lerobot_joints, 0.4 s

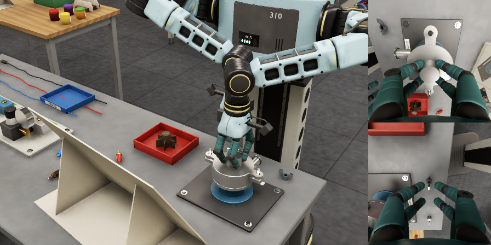R joints 110 11 -115 113 -78 64 102, 337 15 83, 0 1 -100, -99 13 0, 17, tips 18 -17 131, 19 17 131, -19 16 131, -19 -16 131. L joints 106 25 -112 92 -76 75 55, 489 80 116, 0 0 -100, 99 -13 0, 19, tips 19 18 130, 19 -17 130, -19 -17 130, -19 17 130. Torso joints 680. Base. Camera 1302 406 756, -74 -42 -52, -49 87 -1
{"right_j1.pos": 110.5, "right_j2.pos": 11.1, "right_j3.pos": -114.7, "right_j4.pos": 113.1, "right_j5.pos": -78.1, "right_j6.pos": 63.7, "right_j7.pos": 102.4, "right_grip.pos": 15, "right_thumb_x.pos": 18.2, "right_thumb_y.pos": -16.5, "right_thumb_z.pos": 131.3, "right_index_x.pos": 18.6, "right_index_y.pos": 16.9, "right_index_z.pos": 130.8, "right_middle_x.pos": -18.6, "right_middle_y.pos": 16.4, "right_middle_z.pos": 130.7, "right_ring_x.pos": -18.6, "right_ring_y.pos": -16.4, "right_ring_z.pos": 130.7, "left_j1.pos": 106.0, "left_j2.pos": 24.8, "left_j3.pos": -111.9, "left_j4.pos": 91.5, "left_j5.pos": -75.7, "left_j6.pos": 75.0, "left_j7.pos": 54.8, "left_grip.pos": 17, "left_thumb_x.pos": 18.9, "left_thumb_y.pos": 17.8, "left_thumb_z.pos": 129.6, "left_index_x.pos": 18.6, "left_index_y.pos": -17.4, "left_index_z.pos": 129.8, "left_middle_x.pos": -18.6, "left_middle_y.pos": -16.9, "left_middle_z.pos": 129.6, "left_ring_x.pos": -18.6, "left_ring_y.pos": 17.3, "left_ring_z.pos": 129.6, "t1.pos": 679.7, "forward.pos": 0.0, "left.pos": 0.0, "turn_left.pos": 0.0}

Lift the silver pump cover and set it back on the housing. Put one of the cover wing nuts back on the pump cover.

{"right_j1.pos": 110.5, "right_j2.pos": 11.1, "right_j3.pos": -114.6, "right_j4.pos": 113.2, "right_j5.pos": -78.1, "right_j6.pos": 63.7, "right_j7.pos": 102.6, "right_grip.pos": 16, "right_thumb_x.pos": 18.2, "right_thumb_y.pos": -16.8, "right_thumb_z.pos": 131.3, "right_index_x.pos": 18.6, "right_index_y.pos": 17.3, "right_index_z.pos": 130.9, "right_middle_x.pos": -18.6, "right_middle_y.pos": 16.8, "right_middle_z.pos": 130.8, "right_ring_x.pos": -18.6, "right_ring_y.pos": -16.8, "right_ring_z.pos": 130.8, "left_j1.pos": 108.3, "left_j2.pos": 26.2, "left_j3.pos": -110.6, "left_j4.pos": 93.2, "left_j5.pos": -74.2, "left_j6.pos": 77.3, "left_j7.pos": 55.0, "left_grip.pos": 33, "left_thumb_x.pos": 18.9, "left_thumb_y.pos": 24.0, "left_thumb_z.pos": 130.9, "left_index_x.pos": 18.6, "left_index_y.pos": -23.9, "left_index_z.pos": 131.1, "left_middle_x.pos": -18.6, "left_middle_y.pos": -23.3, "left_middle_z.pos": 131.0, "left_ring_x.pos": -18.6, "left_ring_y.pos": 24.0, "left_ring_z.pos": 131.0, "t1.pos": 679.6, "forward.pos": 0.0, "left.pos": -0.1, "turn_left.pos": 0.0}
